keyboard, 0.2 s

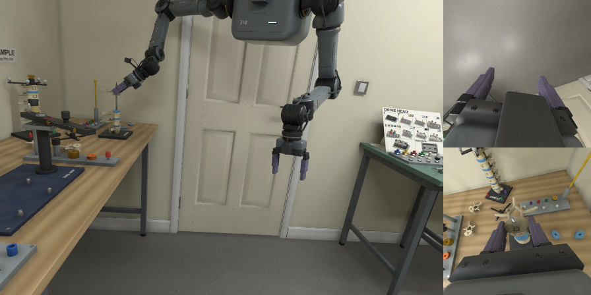R -505 161 1321, -76 64 -7, -8 1 100, 47. L 276 329 860, 9 99 -6, -79 11 61, 94. Base. Camera 1213, 3 29 96, 99 -11 0

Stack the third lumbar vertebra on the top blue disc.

R> f38 x10
